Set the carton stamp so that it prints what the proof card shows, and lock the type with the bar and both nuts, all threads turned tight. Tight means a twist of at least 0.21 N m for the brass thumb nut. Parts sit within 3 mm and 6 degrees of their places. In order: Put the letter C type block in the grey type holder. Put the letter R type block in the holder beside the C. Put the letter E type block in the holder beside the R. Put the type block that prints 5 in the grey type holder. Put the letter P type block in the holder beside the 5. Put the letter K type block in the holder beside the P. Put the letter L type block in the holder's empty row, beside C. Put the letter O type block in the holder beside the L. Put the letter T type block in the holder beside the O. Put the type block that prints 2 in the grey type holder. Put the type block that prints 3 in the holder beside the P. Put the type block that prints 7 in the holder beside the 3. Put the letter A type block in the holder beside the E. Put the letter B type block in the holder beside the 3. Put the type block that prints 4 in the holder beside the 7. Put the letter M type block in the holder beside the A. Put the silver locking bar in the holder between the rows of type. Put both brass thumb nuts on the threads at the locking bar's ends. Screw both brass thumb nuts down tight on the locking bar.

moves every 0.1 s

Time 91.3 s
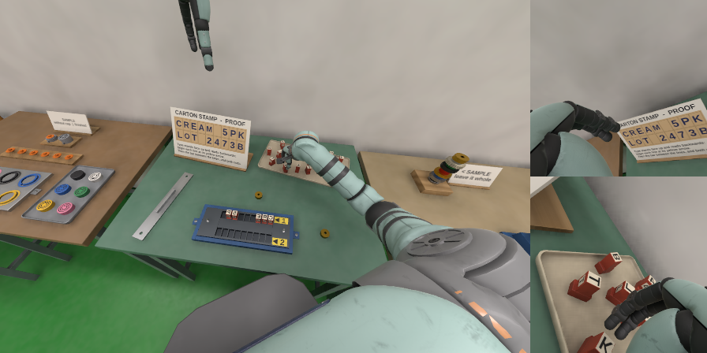C552 R526634372500600500481500598026t513520605i520558605m506559605e582607299 L475528334500600500540500408081t513510603i520411604m505411605e433489257 E477547

R499507499
hold
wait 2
Rt500505500i500496500m500495500
hold
Rt500505500i499495500m500495500
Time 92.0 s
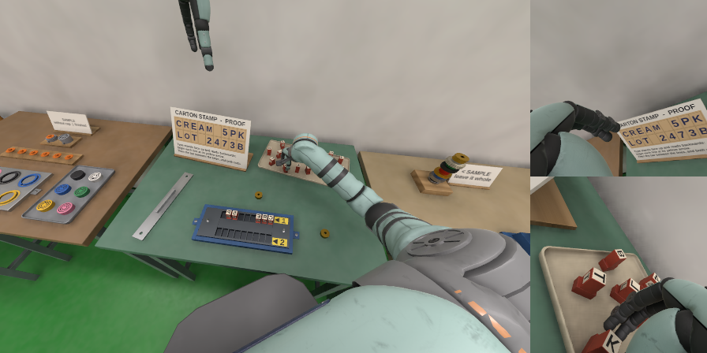C552 R525636373500600500481500598020t513523605i521555605m506556605e582608299 L475528334500600500540500408081t513510603i520411604m505411605e433489257 E477547

Rt500504500i499495500m500495500
Rt500505500i500495500m500495500
Rt500501500i500499500m500499500
Rt500508498i500498499m499498499
Rt501514495i499495498m499495497
